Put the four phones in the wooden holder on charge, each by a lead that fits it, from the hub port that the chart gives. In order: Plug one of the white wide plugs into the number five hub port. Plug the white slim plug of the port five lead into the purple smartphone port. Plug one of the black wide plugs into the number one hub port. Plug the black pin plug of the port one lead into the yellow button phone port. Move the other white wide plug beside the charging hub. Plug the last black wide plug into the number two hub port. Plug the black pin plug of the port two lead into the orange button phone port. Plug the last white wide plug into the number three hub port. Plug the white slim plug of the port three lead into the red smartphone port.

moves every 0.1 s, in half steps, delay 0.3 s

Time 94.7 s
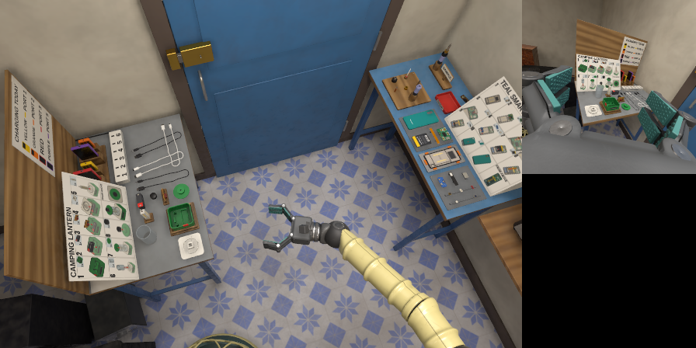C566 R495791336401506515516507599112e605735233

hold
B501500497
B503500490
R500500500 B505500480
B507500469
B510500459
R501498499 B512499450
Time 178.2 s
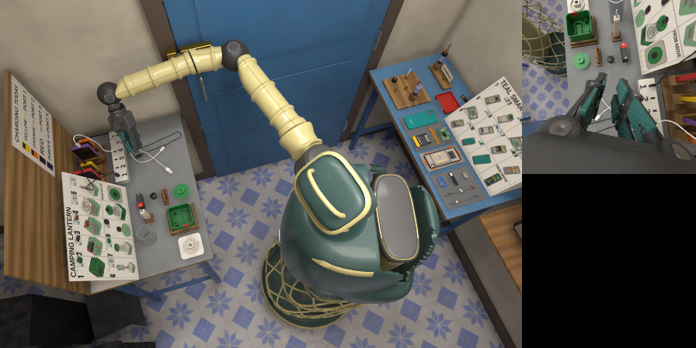C566 R362822430516587454402520504020e467766494

R534548502480444512500
R537554502479446510500
R540566502479446508500
R540574502479450505500
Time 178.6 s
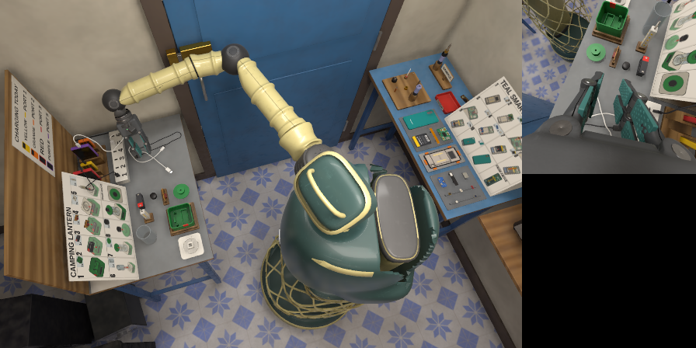C566 R369831430528584454409509460030e466772495

R535578495487468496500
R529576489497484489500
R522560485500494489500
R515544490501498493500
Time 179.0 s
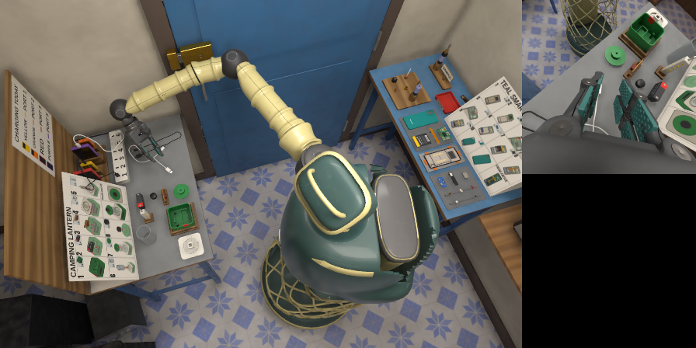C566 R377845431541579454431494428030e466779495

R508524494501498496500
R506512494
R501504496501500499500
hold
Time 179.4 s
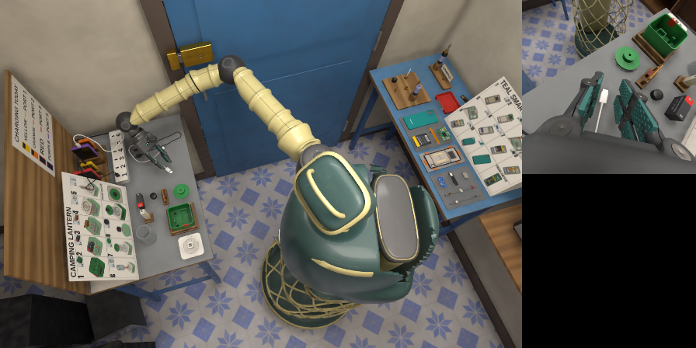C566 R383859429550575457436498423030e462785493

hold
R501500499
hold
hold
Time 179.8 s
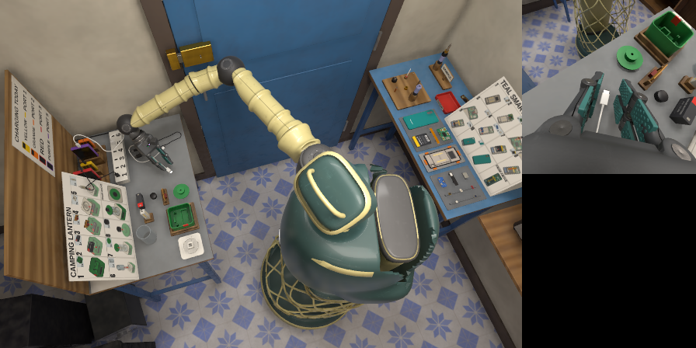C566 R383860429551574457437499423030e462785492

R504506496500500500497
R507514493
R507524493
R507530493
R506528494
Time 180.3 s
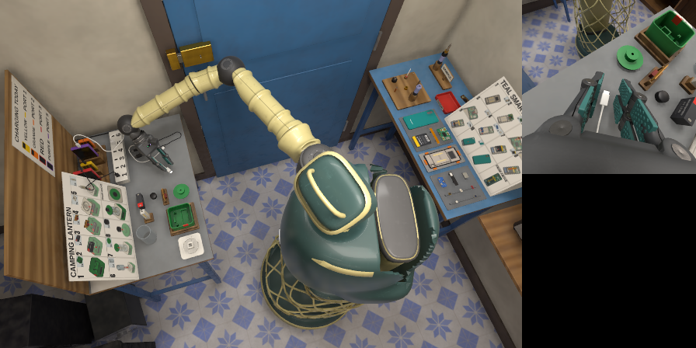C566 R384862428551574457437499423027e462785493

R503522497
R501514499
R501508499
hold
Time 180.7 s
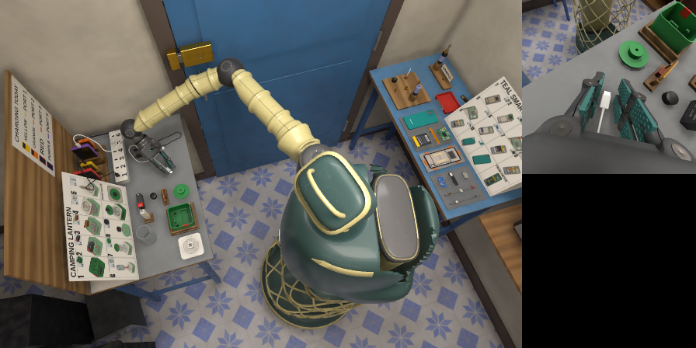C566 R385867427551574457437499423027e462787492

R501502499500500500490
R501502499500500500490
R501502499500500500490
R500502497500500500482
hold
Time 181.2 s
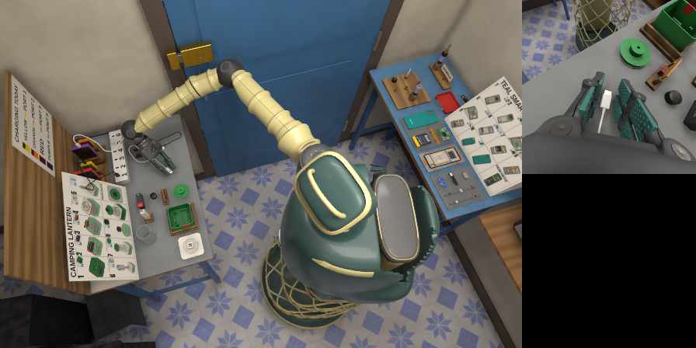C566 R385869427551574457437499423027e461788492

hold
hold
hold
hold
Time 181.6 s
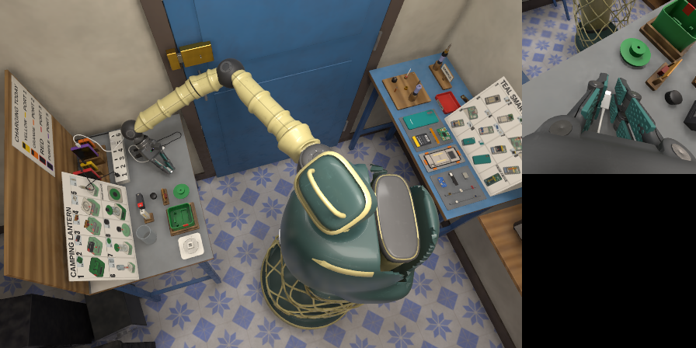C566 R385869427552574457437499423015e461788492

R499496499
R499484499501502501500
R497468497504506504500e512492511
R494444497504510507500
R491424497506514508500
R487404496510520510500
R484394496510524510500
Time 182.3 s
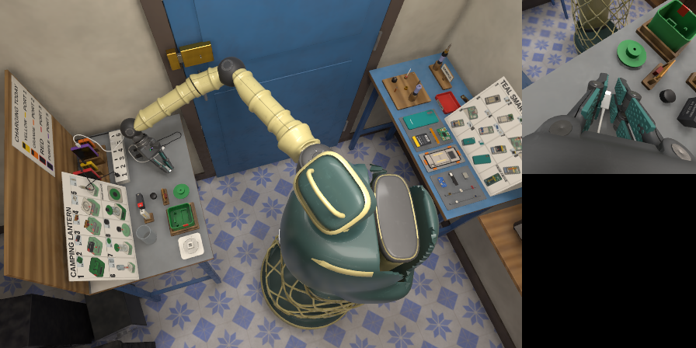C566 R384864427549576457434500424015e462787493

R483388500513530510500
R480386503513538510500
R477386503516544510500
R476388505517548508500
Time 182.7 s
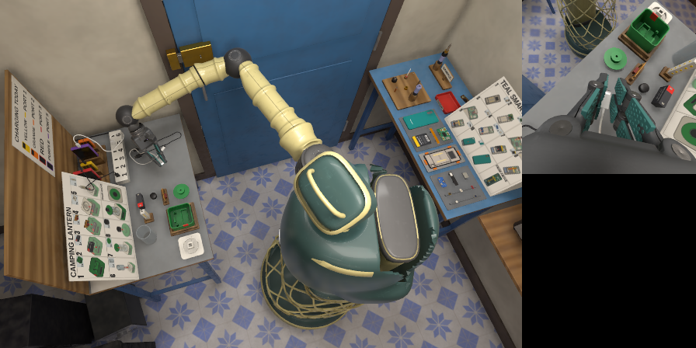C566 R381843427536582456423499436015e469779497

R475388506517552508500
R473388508517554505500e517460502
R472388506517552502500e507458496
R469390504517552502500e495452487
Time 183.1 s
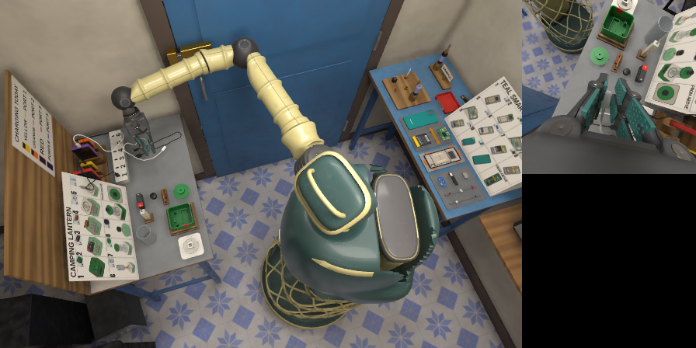C566 R376819428516589458406500465015e476769500

R463390501514552500500
R462392497510552498500
R456392494503552500500
R453396491499552501500
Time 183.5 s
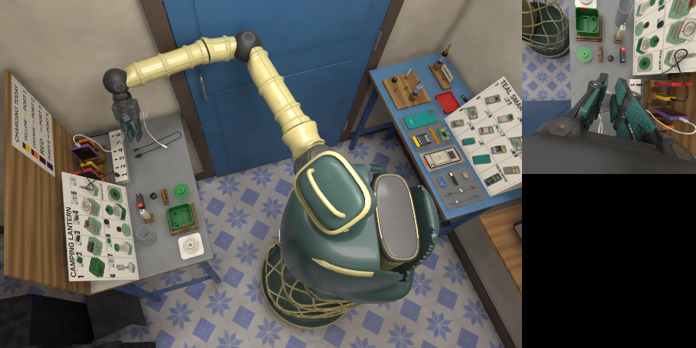C566 R370795430498594466400500504015e478759500

R450398488497552503500
R452402484496552504500
R450412480494552506500
R451432479494550506500
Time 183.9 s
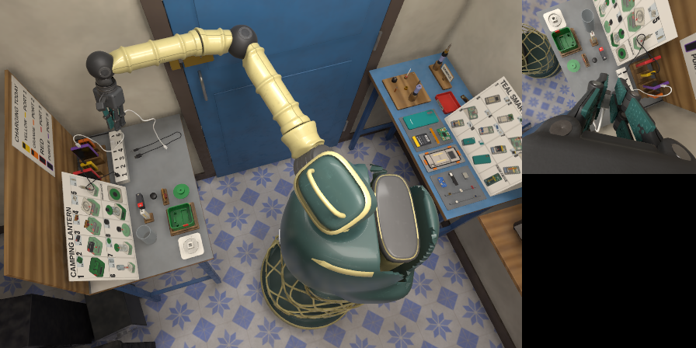C566 R360773429487595470409501542015e475748494

R456472474496548507500
R461510468495544509500e490494490
R472550471495536509500e496514504
R482582475495528509500e503526514
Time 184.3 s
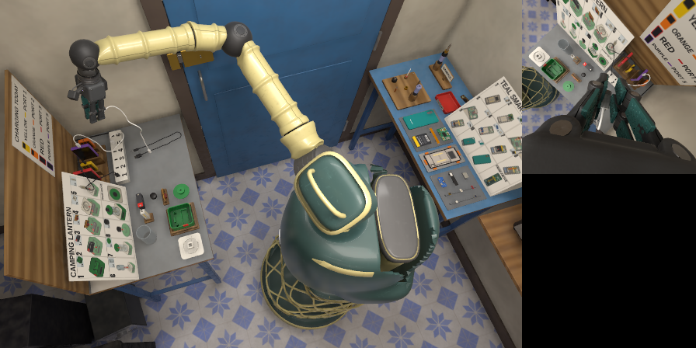C566 R350756425474593474431501572015e470738487

R495602482496518510500e513538527
R505612489496510510500
R513616493493506510500
R515618495493504510500
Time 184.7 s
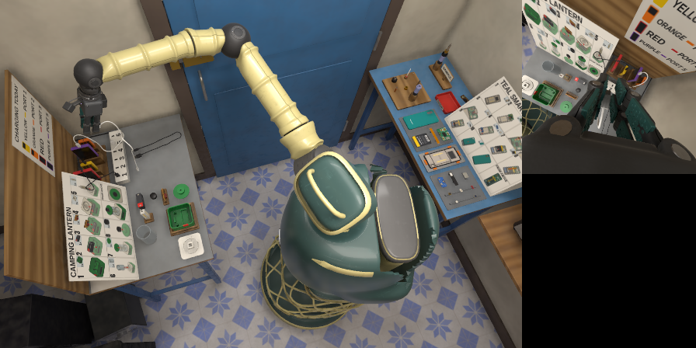C566 R344768419462590479451500587015e469739486

R518620495493502510500
R518620495496500510500
R517618497496500510500
R517618497496502510500
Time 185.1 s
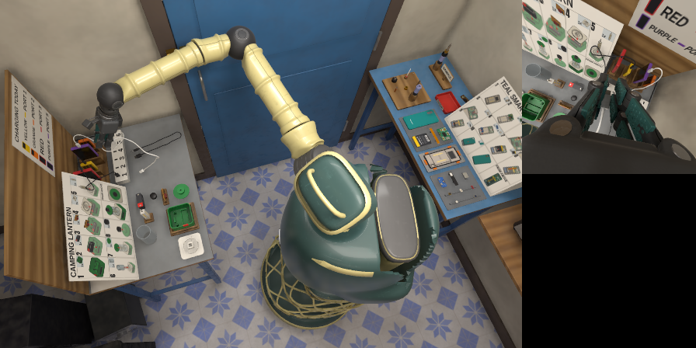C566 R346792418454586477456500590015e473748493

R517618497495502511500e518552522
R517618497495502511500e516552521
R517616497495502509500e512548517
R518616495495502509500e506546511
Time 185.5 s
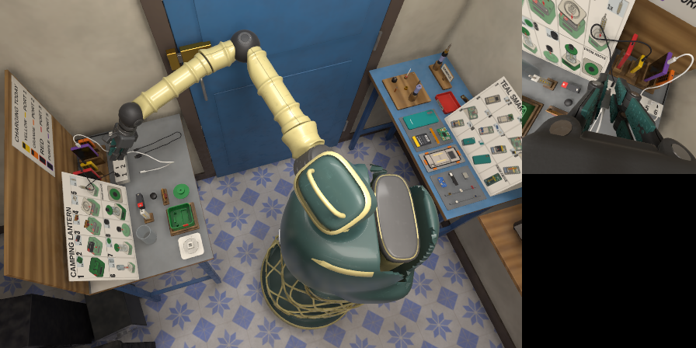C566 R349817417448582476457500590015e477758498

R515618495496500510500e503546508
R514614497497500509500e494548503
R510604498497502506500
R507590498
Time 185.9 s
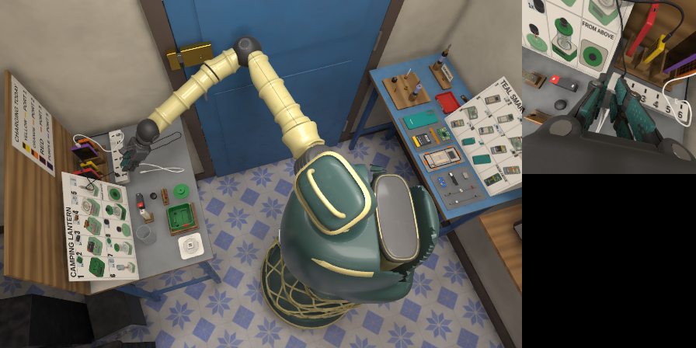C566 R352842416442577473459501591015e479768501

R506568497500500503500
R504546498
R503524500
R501510499
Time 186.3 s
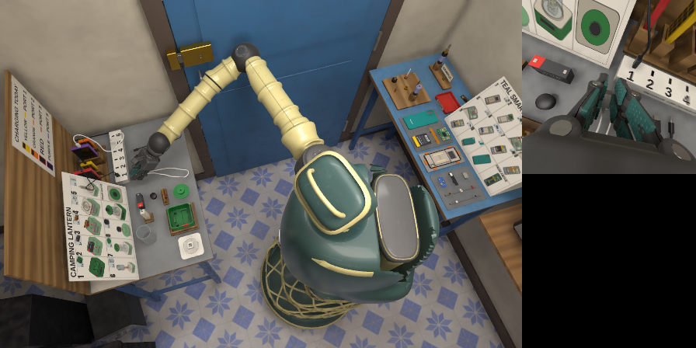C566 R353864416438574472459500591015e476778501

hold
hold
R500500500
hold
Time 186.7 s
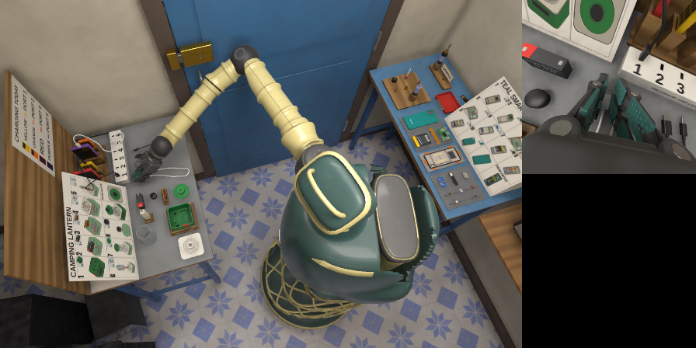C566 R354868416438574473459500591015e476779501

hold
hold
R501498499500500500514
R501498499500500500512
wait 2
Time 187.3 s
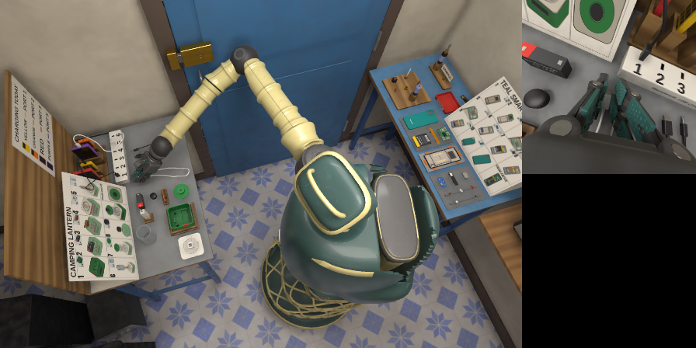C566 R354868416438574473459500591015e476779501

R504492501501500501500
R513480504503500506500
R522466512502502513500
R529454522505502521500
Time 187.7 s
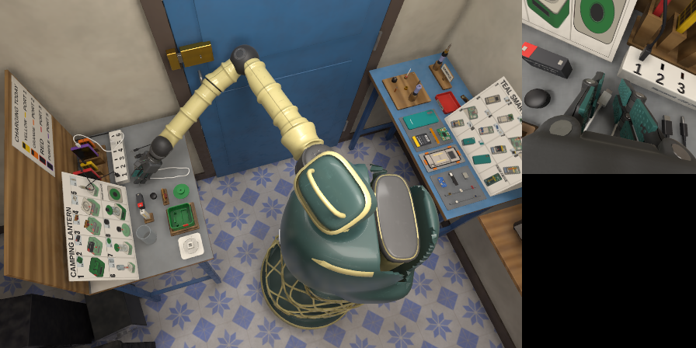C566 R354868416438574473459500591027e476779501

R533448535505504530500
R531444546502504538500
R521448559495506540500
R510456570488506538500
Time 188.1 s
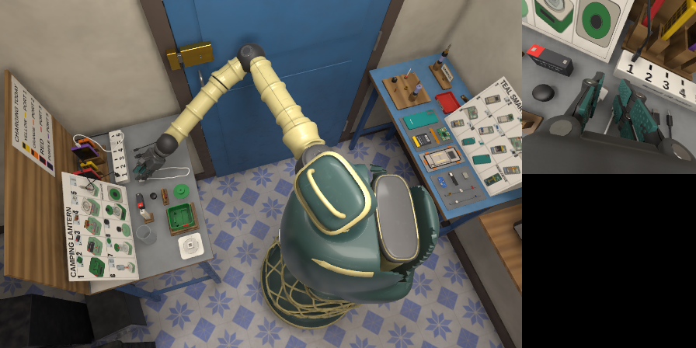C566 R359860420430567476461493592027e488782507

R496472576481506532511
R484492578475506520500
R473510571473504511500
R466532556483502506500
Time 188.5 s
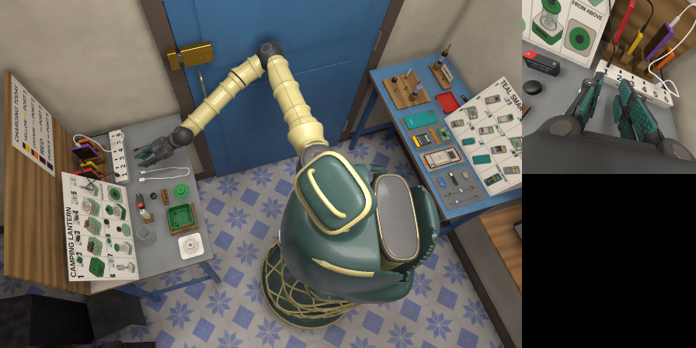C566 R362850431415547477467487594027e503788513

R467546535493502502500
R475544515
R483532503
R491520497
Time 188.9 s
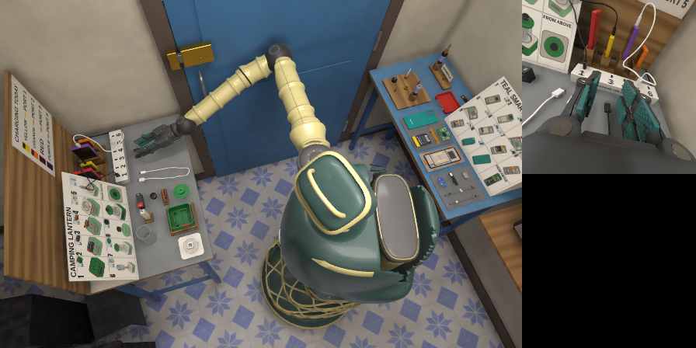C566 R357852446410534473471499596038e509793514

R497510497
R499504499
hold
hold
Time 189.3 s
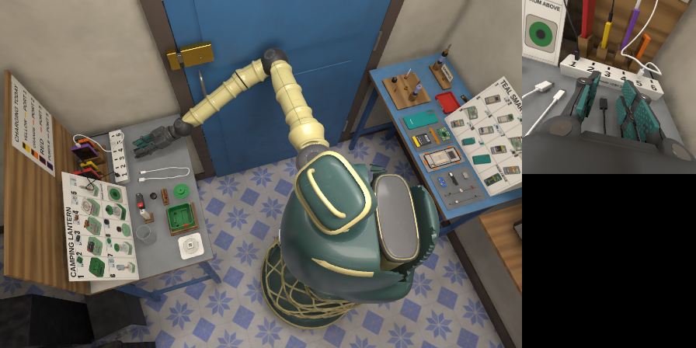C566 R353860448410534473472500596038e505797513

R500498497500500500489
R496506499500498500500
R493514499
R492524500500496500500
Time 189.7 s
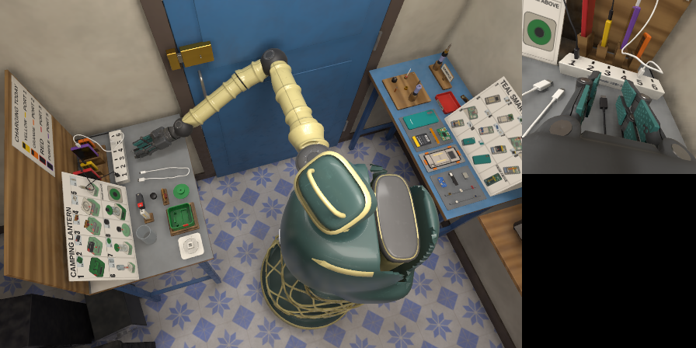C566 R353860448410534473472500596038e505797513

R492530500500496500500
R494526500
R497520497500498500500
R499512499
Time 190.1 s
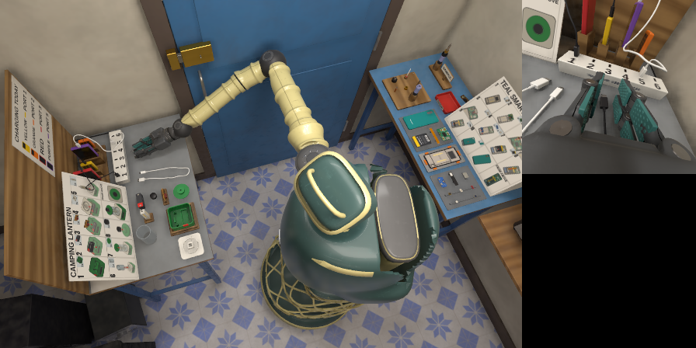C566 R351863448410534472470500595027e503799512

R500506500
hold
R501500499
hold
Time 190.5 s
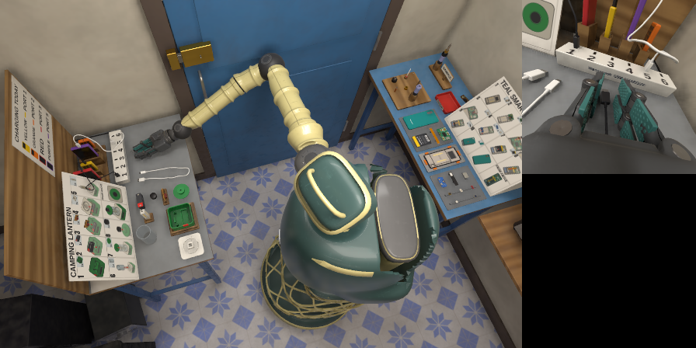C566 R350868448411534470468500595027e502803512

R501500499500500500473
hold
hold
hold
hold
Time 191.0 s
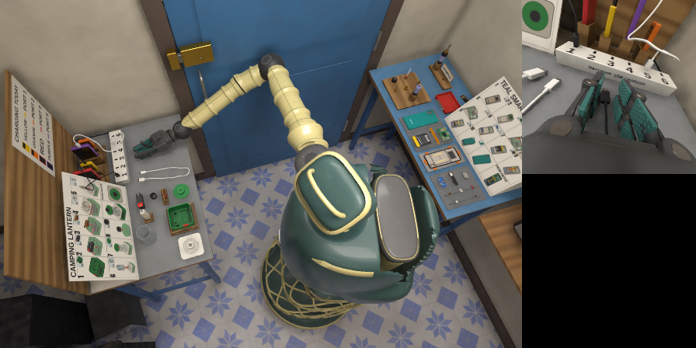C566 R350868448411534470469500595024e503803512

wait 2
R499500499e497494500
Re490486499
hold
Re490484499
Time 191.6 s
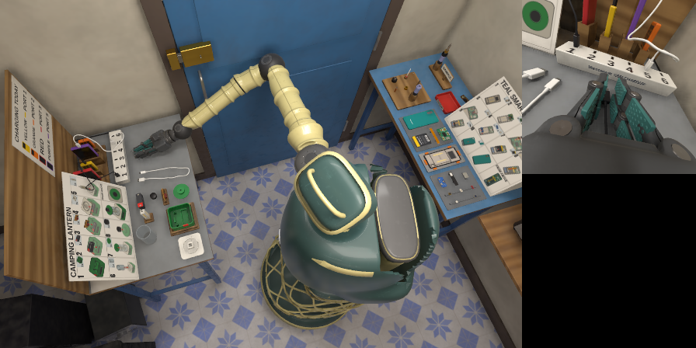C566 R350868448411534470469500595015e503803512

Re490482499
Re490480499
Re490480499
Re490480499
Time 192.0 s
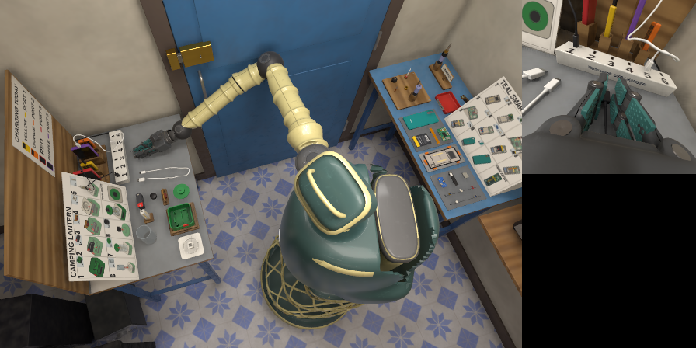C566 R350868448411534470469500595015e501799511

Re490478499
Re489480497
Re489480497
Re484476496
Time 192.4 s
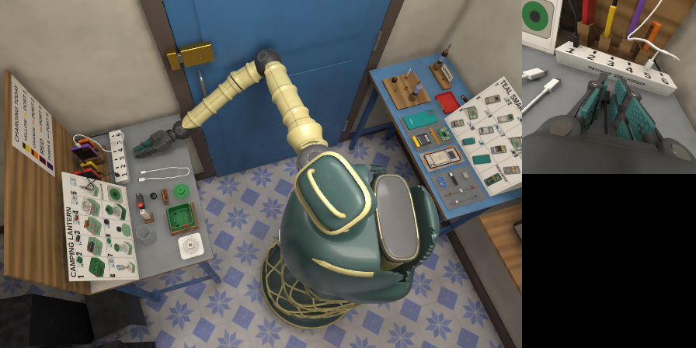C566 R350868448411534470469500595015e499796511

Re489478497
Re484476496
Re484476496
hold
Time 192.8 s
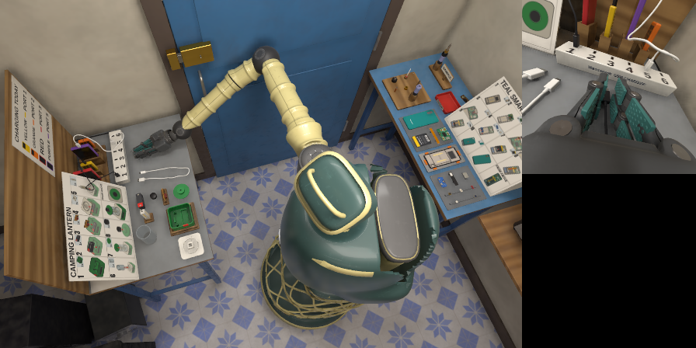C566 R350868448411534470469500595015e497791511

hold
R500500500
hold
hold
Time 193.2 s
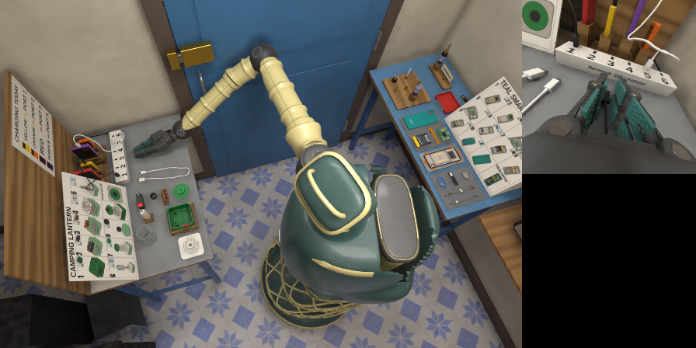C566 R350868448411534470468500595015e494787510

R500498500501500501500
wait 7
R500496497500510500500
R500496497500520500500
R500498497501524499500
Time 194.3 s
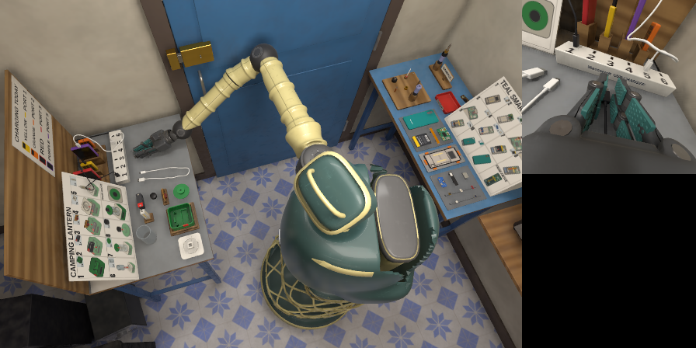C566 R350868448410533470468500595015e495787510

R503500497501520499514
R501500499500512500505
R501502499500506500500
hold
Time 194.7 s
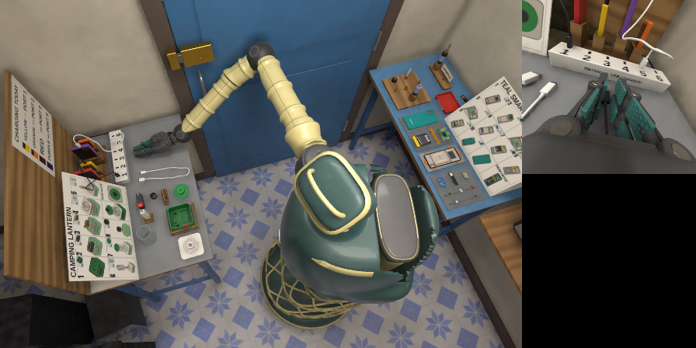C566 R350868448408533480479500598015e491783509

R500498497500498500500
R499498499500488500500
R500498500500480500500
R501500501500478500500
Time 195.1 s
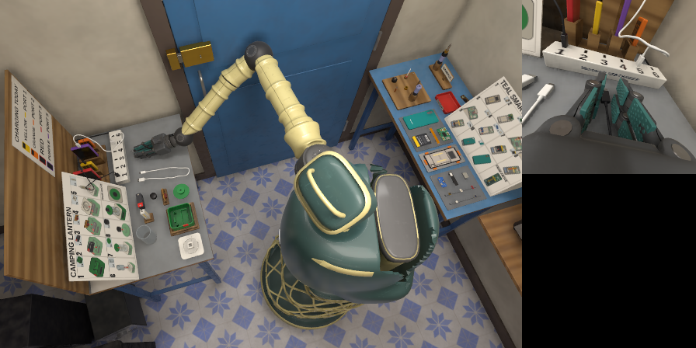C566 R350868448407533486485500599020e489782508

R500500503500482500500
R501500501500488500500
hold
hold
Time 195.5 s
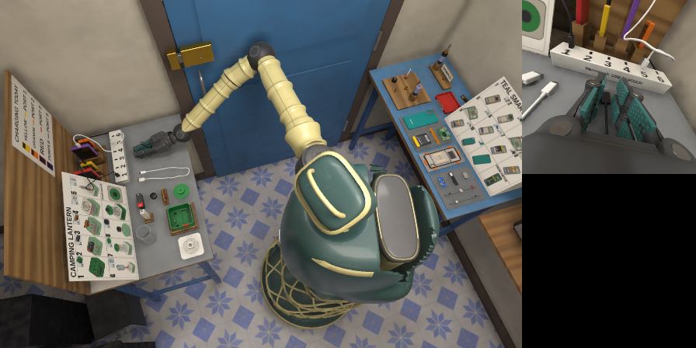C566 R350868448409533475474500596020e493785509

R500498497500500500490
R500498497500500500480
hold
hold
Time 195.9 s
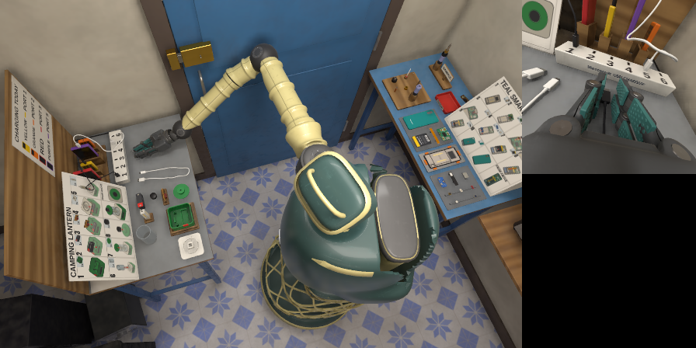C566 R350868449411533470469500595020e495787510

hold
hold
R501492496501504501500
R503482494504510501500
R504470490507518501500
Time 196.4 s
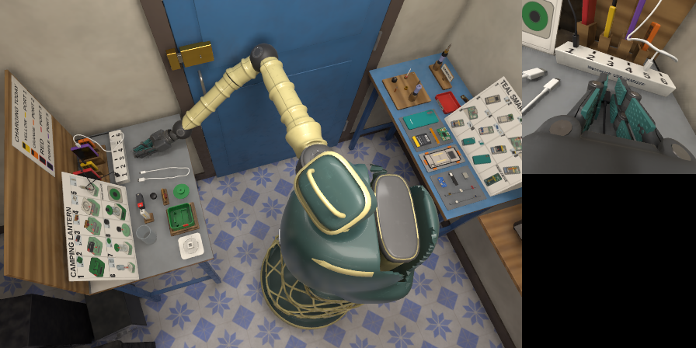C566 R350868448411533470469500595015e495787510

R507462487506528500500e483462492
R505456483501540496500e471456487
R505452480498548490500e456446477
R500450480491552483500
